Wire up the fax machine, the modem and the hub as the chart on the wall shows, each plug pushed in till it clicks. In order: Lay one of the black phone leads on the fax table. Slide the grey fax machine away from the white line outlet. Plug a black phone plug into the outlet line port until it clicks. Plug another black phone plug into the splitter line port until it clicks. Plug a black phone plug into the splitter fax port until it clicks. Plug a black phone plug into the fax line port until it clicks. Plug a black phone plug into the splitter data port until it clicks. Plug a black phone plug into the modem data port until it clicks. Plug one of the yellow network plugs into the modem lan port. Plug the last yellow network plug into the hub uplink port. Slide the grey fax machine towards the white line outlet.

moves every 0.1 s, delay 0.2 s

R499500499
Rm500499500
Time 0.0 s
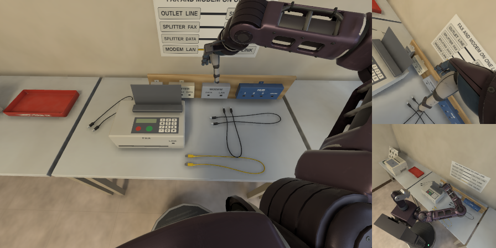C555 R521572358500600500468500595081t513490603i518589604m503590605r489590602l476588586e589531306 E481555

Ri498500500m500484499r500491501l500498501
Ri496500500m500463488r500464495l502480506
Ri496500500m501453468r502447473l505455497
Ri497500500m502466463r502458456l506449473
Rr502481463l503469461
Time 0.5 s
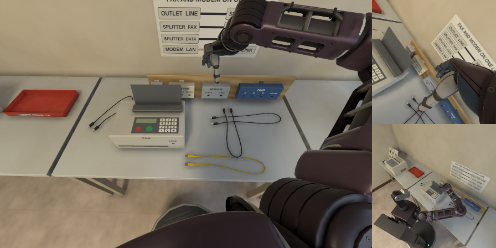C555 R521572358500600500468500595073t513490603i515589604m503561599r489564601l478575591e589531306 E481555

R499499499l502491469
Rm500499495l500500489
Rm500500496r500501496l501500496
Rr500500498 B502503501
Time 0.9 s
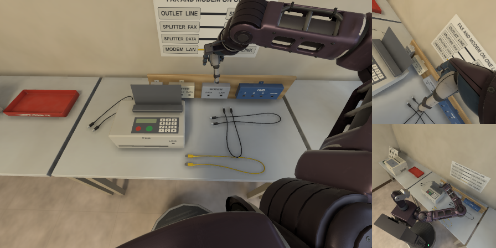C555 R521572358500600500468500595061t513489603i513589604m505537566r491533559l482533553e589531306 E481555

B506509505
Rr500500499 B512519510
B518529514
B523538518
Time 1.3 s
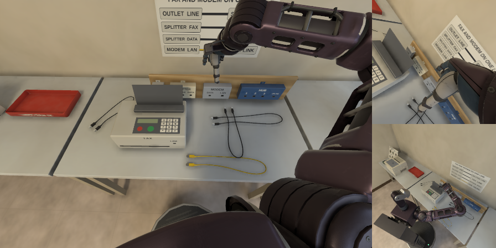C555 R520572358500600500468500595061t513489603i513589604m505537563r492533556l482532551e589531306 E481555

B528546522
B531552526
B534557528
B536559529
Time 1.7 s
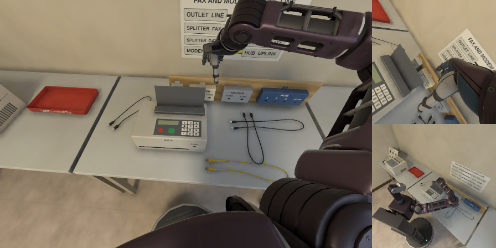C555 R520572358500600500468500595061t513489603i513589604m505537563r492533556l482532551e588530307 E481555

B537560530
B536560530
B534557528
B532553526
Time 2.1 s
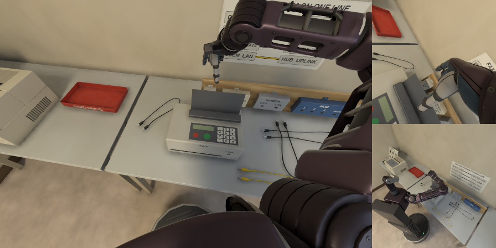C555 R520572358500600500468500595061t513489603i513589604m505537563r492533556l482532551e589531306 E481555

B529548524
B525541520
B520532516
B515523511
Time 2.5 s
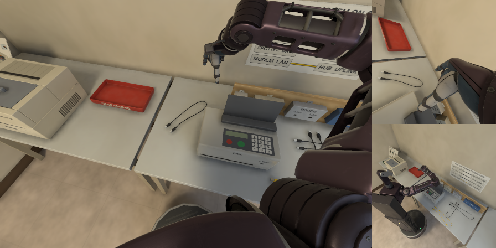C555 R521572358500600500468500595061t513489603i513589604m505537563r492533556l482532551e593531305 E481555

B508513507
hold
hold
hold
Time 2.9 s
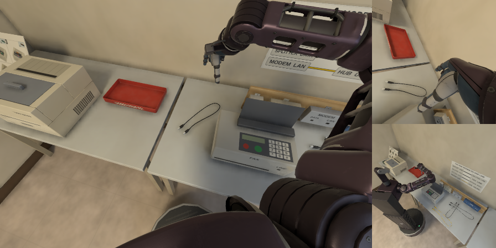C555 R521572358500600500468500595061t513489603i513589604m505537563r492533556l482532551e591531306 E481555

hold
hold
hold
hold
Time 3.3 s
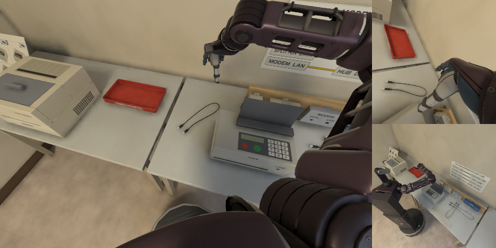C555 R521572358500600500468500595061t513489603i513589604m505537563r492533556l482532551e589531306 E481555

hold
R498504500499499501500t500510501i500490501
R495510501499497502500t500512501i500489501
R492521503498495504500t500514501i500486501
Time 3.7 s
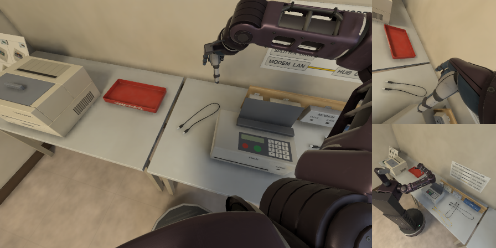C555 R521572358500600500468500595060t513490603i513588604m505537563r492533556l482532551e589531306 E481555

R489530505497494505500t500512500i500487500
R486541506496492506500t500512500i500487500
R484548507496490507500t500512500i500489500
R483552508495489509500t500511500i500495500
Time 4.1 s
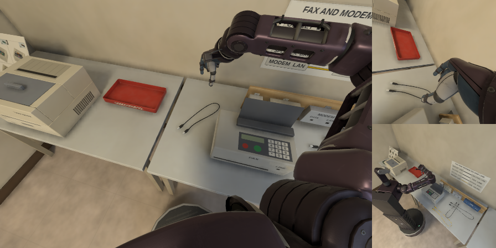C555 R518580360495600496462502593034t513507605i513570605m505537563r492533556l482532551e589533308 E481555

R483552508495489509500t500508500i500495500e488519512
R483552508495489509500t500500499i500495499e486520513
R482553507496489509500t501514496i502480495m500500498r500501498l500500498e483522514
R482553507496489509500t500507499i500493499m500500499r500500499l500500499e482526513
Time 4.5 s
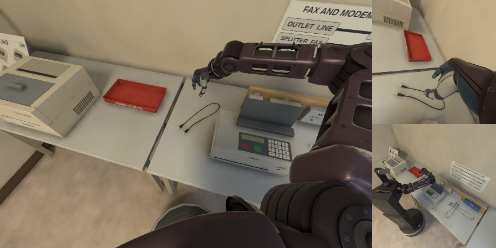C555 R511599363486598488449503586017t513519605i513561605m505537562r492533556l482532551e586540312 E481555

R483553506496490509500t502520495i502485495m500500498r500500498l500500498e479531513
R484552506496491508500t500494502i499509503m500500501r500500501l500500501
R485551505497493507500t499491502
R486546503498494505500
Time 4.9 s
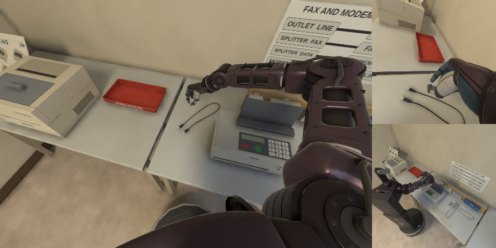C555 R505619365477595479437502578000t514532602i514546602m505537561r492534554l482533549e578550317 E481555

R489540501498496504500
R492530500499497503500
R495523498499498502500
R496515498
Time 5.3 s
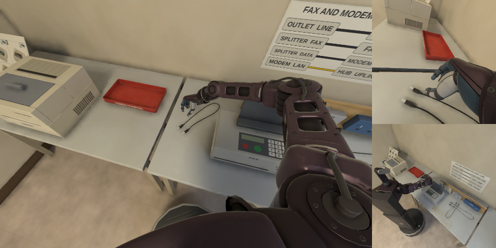C555 R500636366473593474432501573014t512521604i513558606m505537562r492534555l482533550e571565319 E481555

R497509498
R498504499
hold
hold
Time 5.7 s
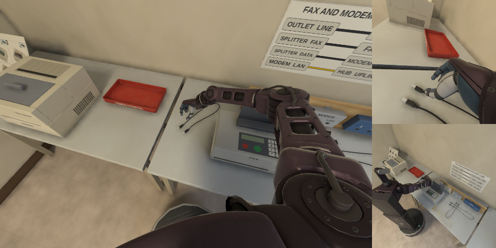C555 R499642366472592473430500572014t512520604i513558606m505537562r492534555l482533550e567571318 E481555

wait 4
R499499498
hold
hold
hold
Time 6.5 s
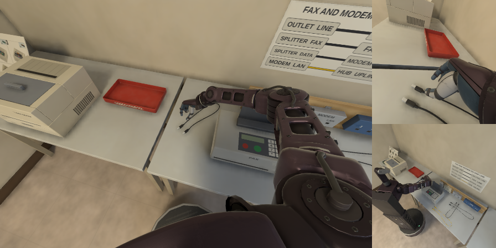C555 R499642366472592473431500572014t512520604i513558606m505537562r492534555l482533550e567572318 E481555

R498504496
R496510494
R493518490
R491522490500501501500
R491522490
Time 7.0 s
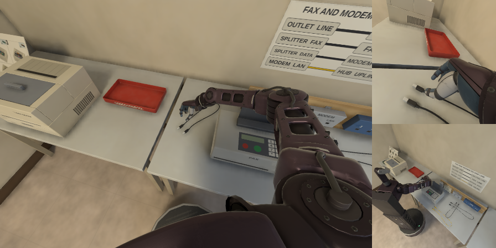C555 R498643365472592473431500572014t512520604i513558606m505537562r492534555l482533550e567572318 E481555

R494519492e493509499
R496514495500501500500e494506500
R498510497e496505499
R498506498
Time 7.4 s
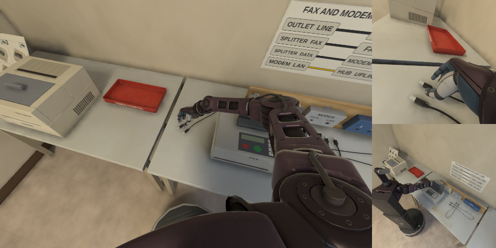C555 R496651362471592473431500572014t512520604i513558606m505537562r492534555l482533550e564577317 E481555

R499504498
hold
R499501499
hold
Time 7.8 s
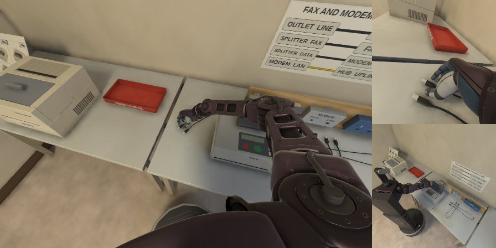C555 R495655361471592473432500573014t512520604i513558606m505537562r492534555l482533550e563579317 E481555

hold
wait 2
R500500499
R500501499
R500502499
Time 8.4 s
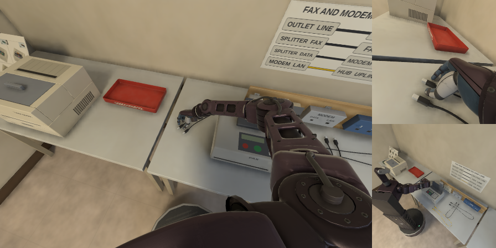C555 R495655361471592473432500573014t512520604i513558606m505537562r492534555l482533550e562579317 E481555

R499502499
hold
R499501499
R500501499
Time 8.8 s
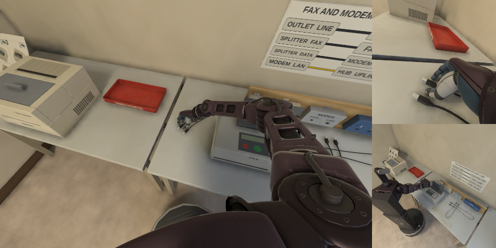C555 R495656361471592473432500573014t512520604i513558606m505537562r492534555l482533550e562580317 E481555

R500502499
R499499499
R499499499
Ri499501499
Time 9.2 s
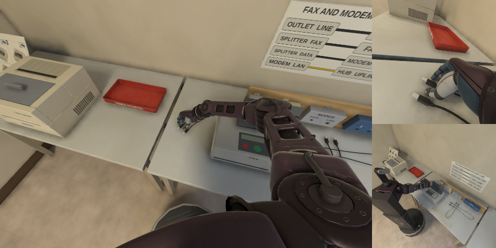C555 R495657361471592473432500573014t513520604i513558606m505537562r492534555l482533550e562580317 E481555

hold
Ri500501500
hold
Rt500505500i500496500
Ri500495500
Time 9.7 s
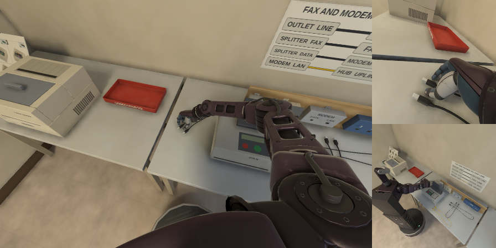C555 R495656361471592473432500573015t513520604i513559605m505537562r492534555l482533550e562580317 E481555

Ri500495500
Rt500504500i500495500
Rt500504500i500495500
Rt500504500i500495500
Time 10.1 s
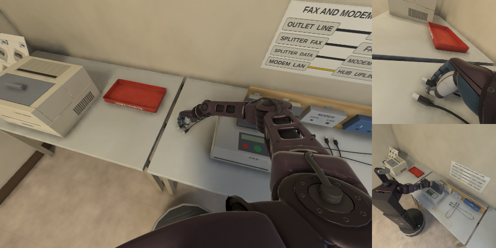C555 R495656361471592473432500573008t513525604i513554605m505537562r492534555l482533550e562580317 E481555

Rt500504500i501495500
Rt500504500i501494500
Rt500503499i501496499
Rt501509497i502490496m500500498r500500499l500501498
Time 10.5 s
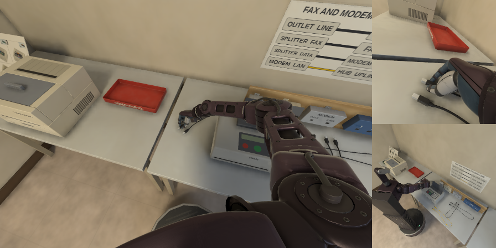C555 R495656361471592473432500573002t513529605i513549606m505537562r492534555l482533550e562580317 E481555

R500500499t502516493i503484492m500500497r500500497l501500498
Rt502518493i503483492l501500498
Rt502518493m500500497r500500498l501500498
Rr500500498
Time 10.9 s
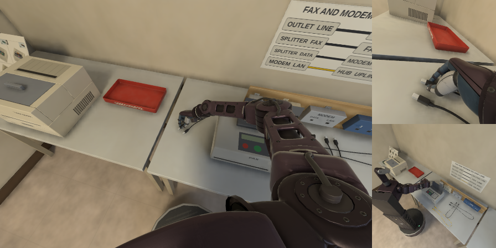C555 R495657361471592473432500573000t513530604i515547605m505537560r492534554l482533549e562580317 E481555

Rm500500497r500500498l500500498
Rr500500498l500500498
hold
Rm500500498r500500498l500500498
R499495499501500500500
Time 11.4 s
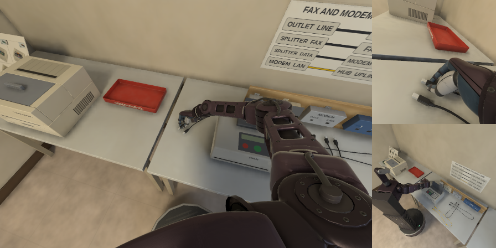C555 R495657361471592473432500573000t512530604i514547605m505537556r492534551l482533546e562580317 E481555

R500488498
R500477498502500500500t503518493m500501498r500501499l500501499
R500467498503500501500
R500456498504500501500
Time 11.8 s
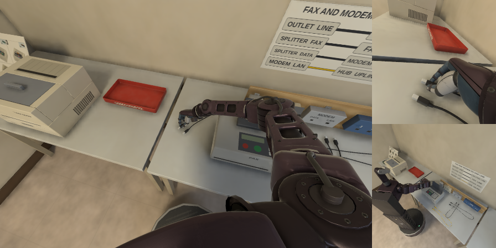C555 R495654361471592474432499573000t512530604i514547605m505537555r492534549l482533544e563579317 E481555

R500446496505500502500e519453507
R500440494505500502500r500501499l500501499
R501439493506500503500
R501438492507500503500e523461493
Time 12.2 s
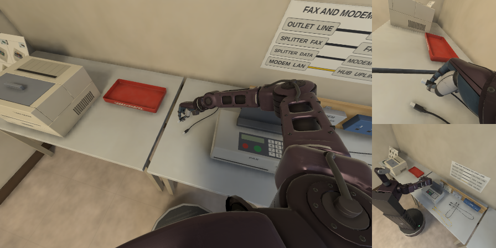C555 R495637361469593480432494573000t513530604i514547605m505538553r492534548l482534543e569566319 E481555

R501438491508500503500
R501439491509500503500
R502439490510500503500
R502440490511500504500
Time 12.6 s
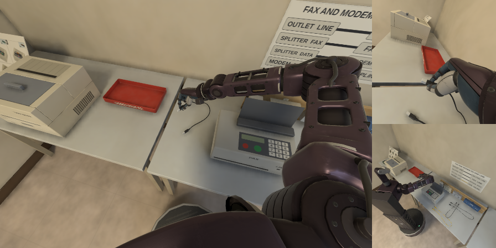C555 R496617359466593487433485572000t513530604i514547605m505538553r492535547l482535543e578550317 E481555

R502440490512500504500
R502440489513500505500
R503440489513500505500
R503440488515500505500
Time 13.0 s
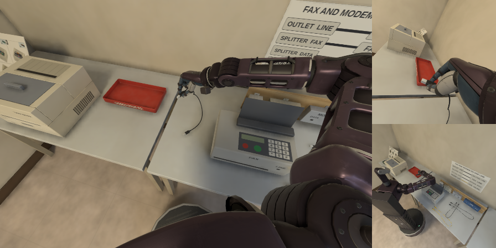C555 R497592356461592503434470569000t513530604i514547605m505538553r492535547l482535543e587545311 E481555

R503441489516500505500e517489482
R503442488516500506500
R503442489517500507500
R503442488517501507500t504518493i503484493r499501499
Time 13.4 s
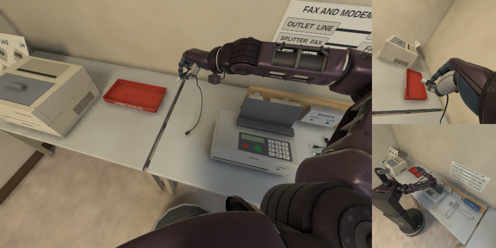C555 R498569353455587521437453562000t513530604i514547605m505538553r492535547l482535543e594541304 E481555

R504441488518501507500
R504441488518501506500
R503442488519500506500
R503442489518500506500
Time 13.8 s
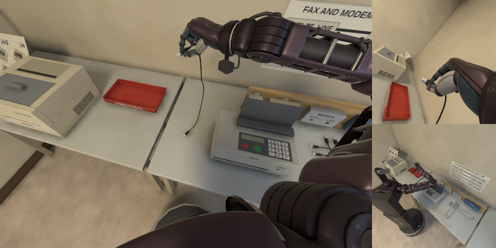C555 R500547349449576540442435550000t514530604i514547605m505538553r491536547l482535542e598539299 E481555

R503443489518500507500
R503441489517500507500e503490494
R503442489517500506500
R503441489516501506500
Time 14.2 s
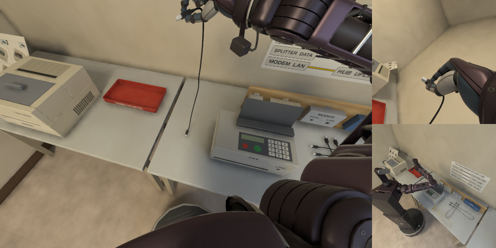C555 R502524346443560556448421533000t515530604i514547605m505538553r491536547l482535542e600537296 E481555

R502443490515501505500t500518493
R502441490514501505500
R502441491514500505500
R502440491513500505500
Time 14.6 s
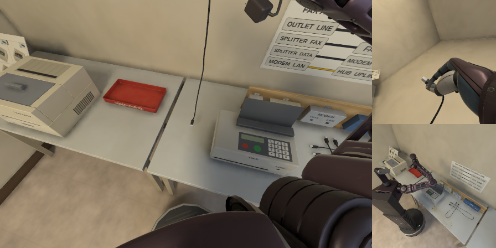C555 R503502343440544567454413516000t515530604i514547605m505538553r491536547l482535542e599532296 E481555

R502441492511500504500e492479502
R501446494509500503500e491477501
R500454495508500503500
R500465497506500502500
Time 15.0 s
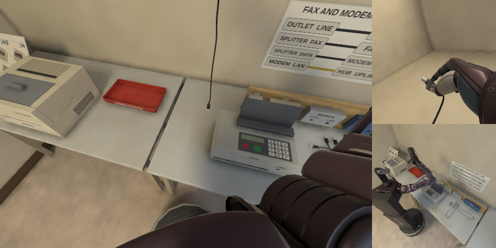C555 R504480340438530573459409503000t515530604i514547605m505538553r491536547l482535542e596526297 E481555

R500476498504501502500
R499486499t499518493
hold
R498498499501500500500
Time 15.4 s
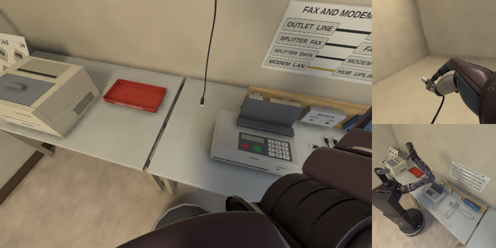C555 R504467339438523575461408497000t515530604i514547605m505538553r491536547l482535542e593519298 E481555

hold
hold
hold
hold
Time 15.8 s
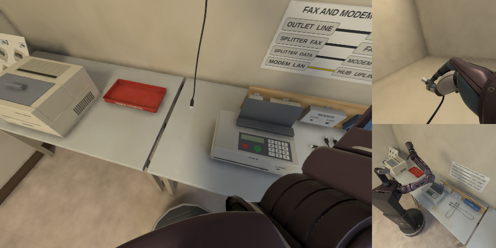C555 R504466339438522575462408496000t514530604i514547605m505538553r491536547l482535542e592519298 E481555

R498501499
hold
R498501500
hold
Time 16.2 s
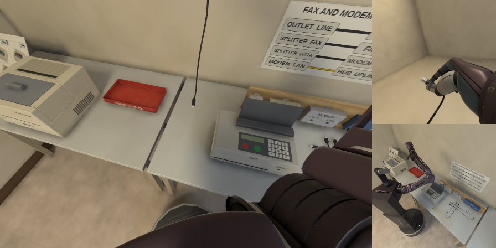C555 R504466339438522575462408496000t514530604i514547605m505538553r491536547l482535542e592519298 E481555

hold
hold
hold
B498497496
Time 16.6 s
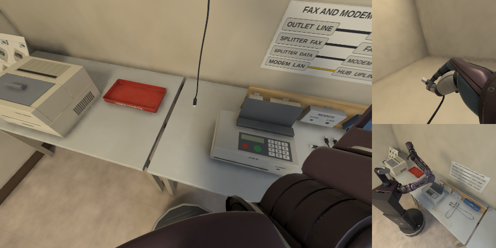C555 R504467339438522575462408496000t514530604i514547605m505538553r491536547l482535542e592519298 E481555

B494491485
B489483471
B483476457
B478469445
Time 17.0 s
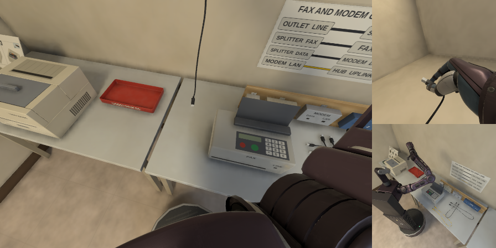C555 R504467339438523575461408496000t514530604i514547605m505538553r491536547l482535542e594519298 E481555

B474463435
B470459428
B468457423
B468457422
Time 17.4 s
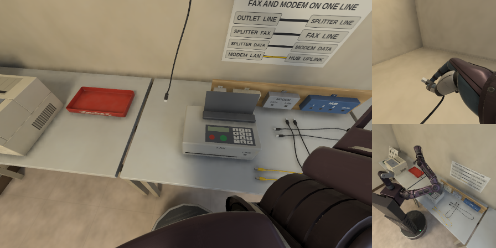C555 R505467339438522575462408496000t514530604i514547605m505538553r491536547l482535542e589519301 E481555

B468457422
B469459426
B472462433
B476467442
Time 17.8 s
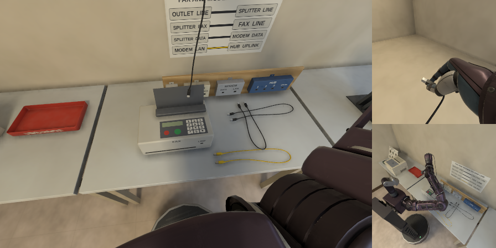C555 R504467339438522575462408496000t514530604i514547605m505538553r491536547l482535542e587519301 E481555

B481472451
R496500500 B486479464
B492487478
hold
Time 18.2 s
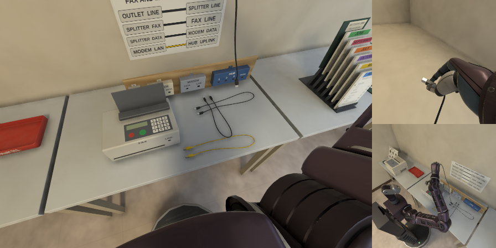C555 R504466339438522575462408496000t513530604i514547605m505538553r491536547l482535542e591519299 E481555

hold
hold
hold
hold
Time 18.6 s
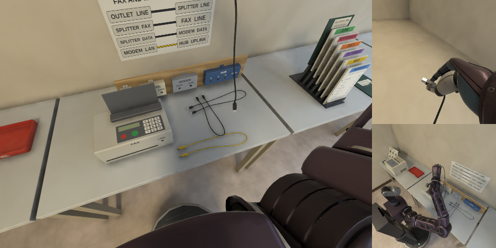C555 R503466339438522575461408496000t513530604i514547605m505538553r491536547l482535542e592519298 E481555

Rt499517493i503483493
hold
hold
hold
